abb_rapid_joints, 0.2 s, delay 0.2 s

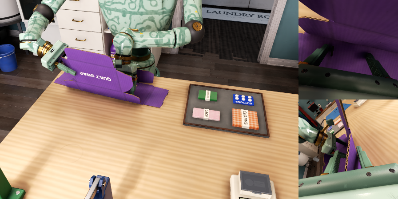R joints 44 35 -38 78 132 -73 -32, 543 -120 1011, 16 93 -34, 91 -28 -32, 43. L joints 57 15 -72 88 67 -100 88, 513 34 897, 35 -6 -93, -15 -99 0, 99. Torso joints 387. Base. Camera 1378 324 1588, -76 -15 -63, -20 98 1
T_ROB_R: MoveAbsJ [44.0,34.7,-38.4,78.4,132.1,-72.7,-32.0], vmax, fine, tool0;
T_ROB_R: g_MoveTo 43.1;
T_ROB_L: MoveAbsJ [57.0,15.4,-71.5,88.2,66.7,-99.6,87.5], vmax, fine, tool0;
T_ROB_L: g_MoveTo 99.5;
Set_torso [387.4];
Set_base [0.0,0.0,0.0];

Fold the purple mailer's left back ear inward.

T_ROB_R: MoveAbsJ [44.6,37.4,-40.2,86.3,126.0,-75.3,-35.5], vmax, fine, tool0;
T_ROB_R: g_MoveTo 40.1;
T_ROB_L: MoveAbsJ [56.3,15.0,-72.0,86.2,65.9,-97.4,85.5], vmax, fine, tool0;
T_ROB_L: g_MoveTo 99.9;
